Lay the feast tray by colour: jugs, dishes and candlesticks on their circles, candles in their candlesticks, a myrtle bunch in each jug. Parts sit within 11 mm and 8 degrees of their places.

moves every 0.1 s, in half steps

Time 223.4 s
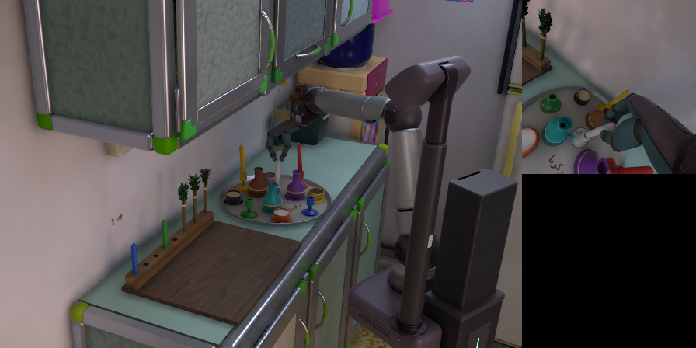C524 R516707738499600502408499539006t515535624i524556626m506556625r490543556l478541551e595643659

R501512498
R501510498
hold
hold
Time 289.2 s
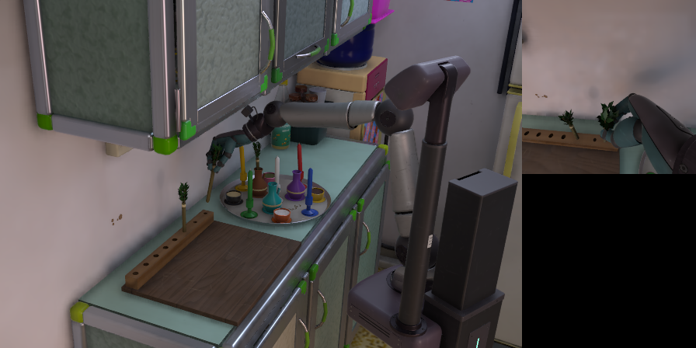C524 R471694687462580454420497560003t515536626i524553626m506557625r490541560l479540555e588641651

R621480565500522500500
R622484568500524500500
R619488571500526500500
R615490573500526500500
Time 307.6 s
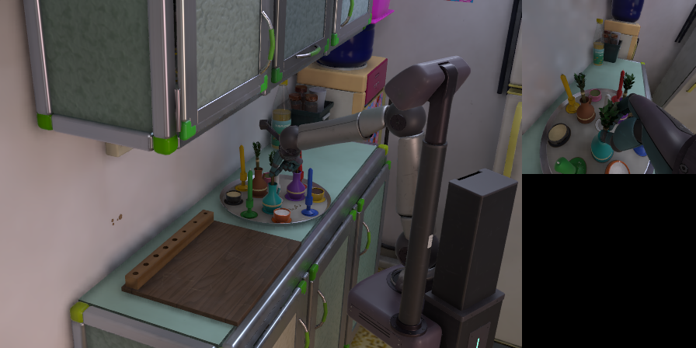C524 R513714721458588524547498588005t515535624i523556625m506555626r490541561l479540555e591636637

R505518504495500504500
hold
R504502501
hold
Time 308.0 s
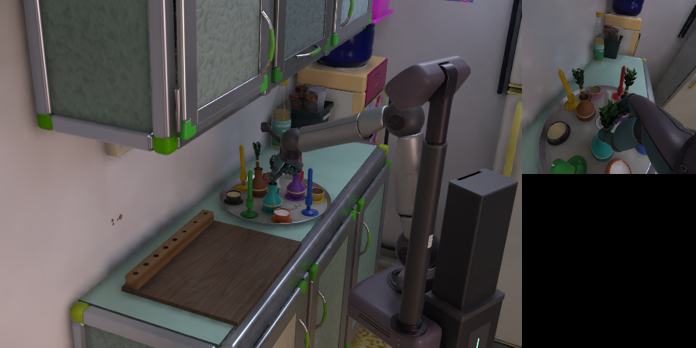C524 R513716722457587522547501588005t515535624i523556625m506555626r490541561l479540555e591637637

hold
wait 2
R503500500
R503502500502500501500
R503504500
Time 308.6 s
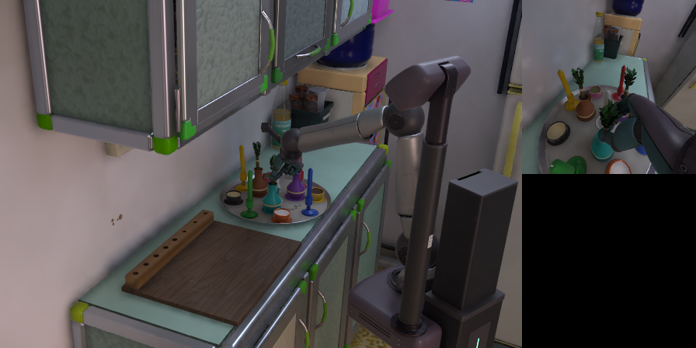C524 R513716722457587522547501588005t515535624i523556625m506555625r490541561l479540555e591637637

R501504498
R503504500
R503504500t500503499
R503504500t500501500i500499500m500499500
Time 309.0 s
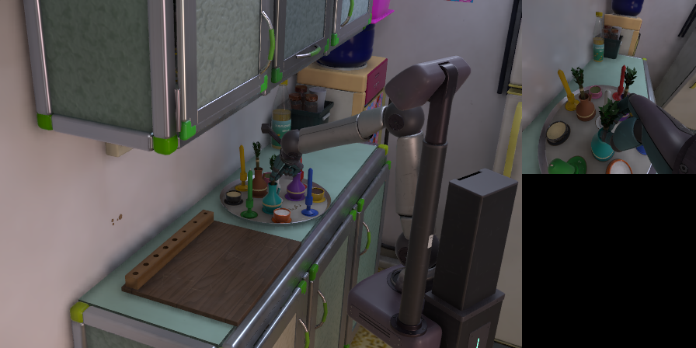C524 R513717722456587523547501588005t515535624i523556625m506554625r490541561l479540555e591637637

Rt500499500i500501500m500501500
Rt500496500i500504500m500504500
hold
hold
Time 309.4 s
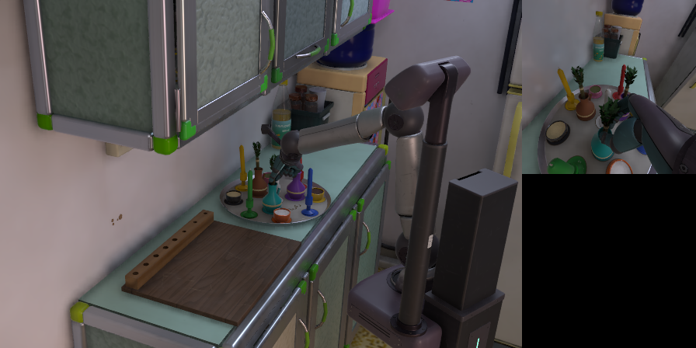C524 R513718722457587523547501588012t515531624i523559625m506558625r490541561l479540555e590637638

Rt500501500i500502500m500504500r500500502l500500502
Rm500503500
hold
Rr499500502l500500502
hold
Rr500500502
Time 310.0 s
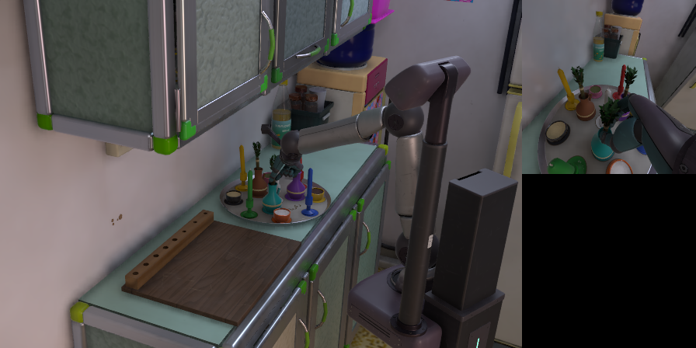C524 R513717722457587523547501588013t515533624i523560625m506561625r490541564l478540558e590637638

Rt500493500i500508500m500507500l500499501
R503496500t500491500i500510500m500509500
R503494500m500508500r500499501
hold
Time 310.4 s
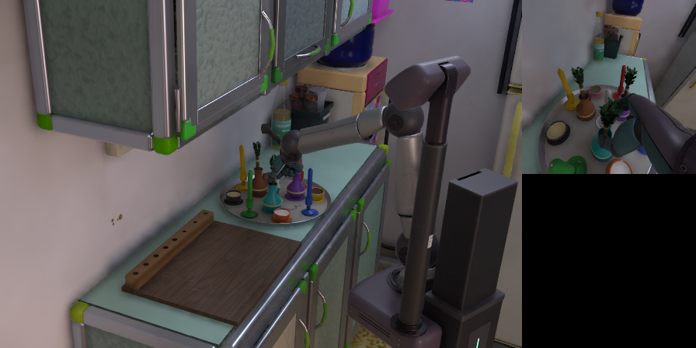C524 R513717722457587523547501588030t515524624i523570625m506569625r490540566l478539559e591637638

R504494498
Rt500499500
hold
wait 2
R508496496
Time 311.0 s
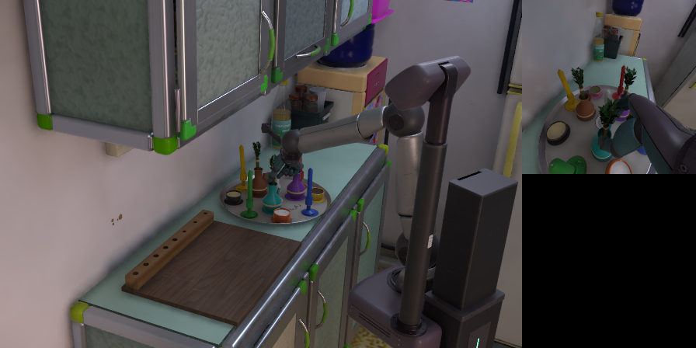C524 R514717722457587523547501588032t515523624i523570625m506570625r490540566l478539559e591637637

R519490492t500499500i500501500m500501500
R535478481t500487500i500513500m500513500
R552468472t500486500i500514500m500514500
R554462456
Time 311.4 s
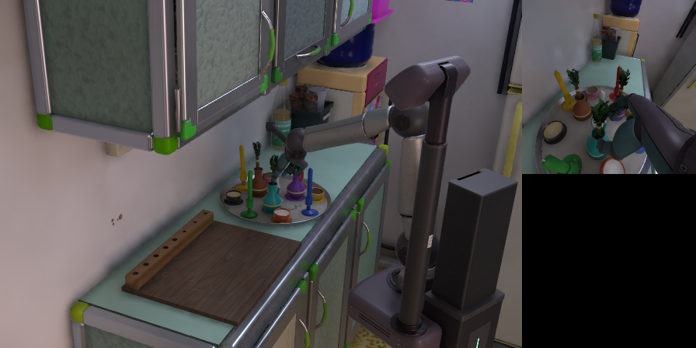C524 R518714719456587523547501588050t515515624i523580626m507580626r490540566l478539559e595635634

R545462438
R523464414
R503468394
R492474388
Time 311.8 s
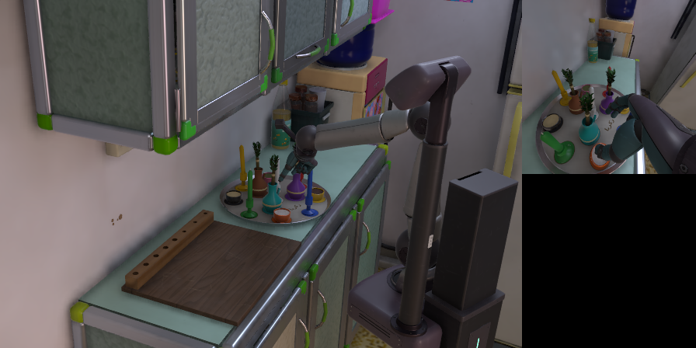C524 R523708707456587523547500588060t515509624i523584625m507584625r490540566l478539559e604634624

R485482398
R485488418
R488496440
R492498461
